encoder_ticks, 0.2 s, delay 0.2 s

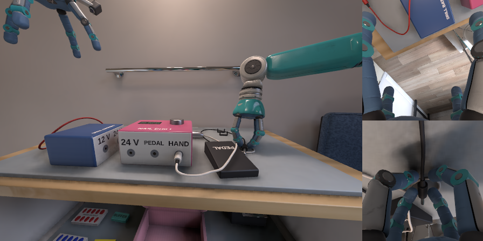R joints 79 71 -74 100 109 -83 -140, 450 -287 25, -19 18 -97, -98 -8 18, 21, tips 0 -16 123, 18 0 123, 0 19 123, -18 0 123. L joints 124 50 -90 75 -58 98 -39, 503 162 272, 0 0 -100, 0 -100 0, 126, tips 0 73 123, 73 0 123, 0 -73 123, -73 0 123. Torso joints 316. Base. Camera 169 -23 159, 95 -24 -19, -24 -97 0
2952,2850,1206,3182,3283,1103,459,21,0,-16,123,18,0,123,0,19,123,-18,0,123,3460,2617,1023,2906,1392,3163,1603,126,0,73,123,73,0,123,0,-73,123,-73,0,123,316,0,0,2048

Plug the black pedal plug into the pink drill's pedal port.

2942,2846,1204,3180,3276,1111,456,14,0,-12,123,12,0,123,0,18,123,-12,0,123,3460,2616,1023,2904,1392,3164,1602,126,0,73,123,73,0,123,0,-73,123,-73,0,123,315,0,0,2048
